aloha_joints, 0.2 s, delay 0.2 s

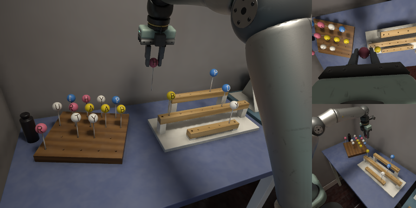R joints -1 32 0 64 0 77 6, 664 11 299, 14 1 -99, -9 -100 -2, 33. Torso joints 531. Base. Camera 45 266 543, 78 -35 -52, -37 -93 6
[-0.012, 0.551, 0.007, 1.111, -0.001, 1.341, 0.109, 0.30, 0.531, 0.000, 0.000, 0.000]

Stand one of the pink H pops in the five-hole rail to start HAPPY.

[0.143, 0.642, 0.005, 0.968, 0.022, 1.397, -0.102, 0.28, 0.531, 0.000, 0.000, 0.000]
